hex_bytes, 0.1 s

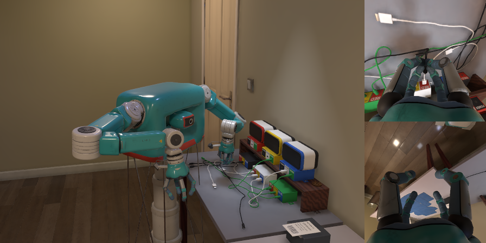R -10 601 1152, 14 99 -8, 96 -12 27, 55, tips 0 -34 123, 34 0 123, 0 34 123, -34 0 123. L 221 714 1733, -4 98 21, -82 -15 55, 4, tips 0 7 120, 6 0 121, 0 -11 123, -12 0 123. Base. Camera 816, 0 27 96, 100 1 0

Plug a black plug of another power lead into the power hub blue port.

80080080080080080090080080080080080080080080080080080080075281D8397FA8487F2FFF800800800800800800800800800800800800800800800
